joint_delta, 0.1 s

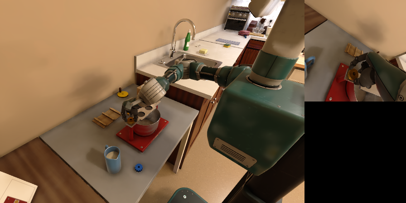R joints 79 12 -89 117 42 -101 99, 439 114 156, 1 1 -100, 100 0 1, 6, tips -1 31 125, 31 59 124, 6 44 70, -10 42 61, -22 41 56. Torso joints 677. Base. Camera 49 450 627, 51 -63 -58, -75 -66 7

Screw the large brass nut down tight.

R500500500499500501499494t514510500i494490497m500500500l500500500 B500500500
